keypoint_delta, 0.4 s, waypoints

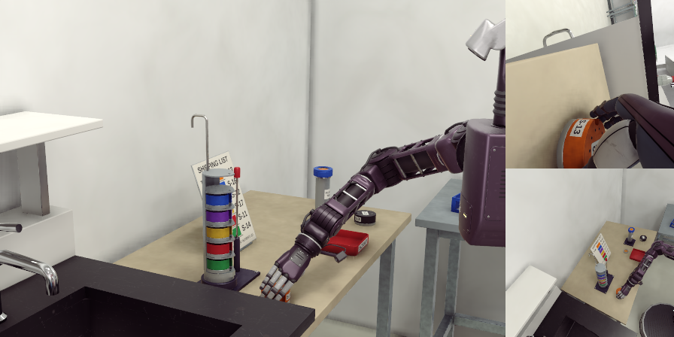R 60 658 1421, -50 84 20, -36 0 -93, 81, tips 13 -11 103, 18 89 104, 3 90 105, -11 90 102, -24 88 86. Base. Camera 678, 0 24 97, 100 0 0

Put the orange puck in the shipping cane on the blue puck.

R506528454523445566451444613t500500500i500500500m500500500r500500500l500500499 B500500500
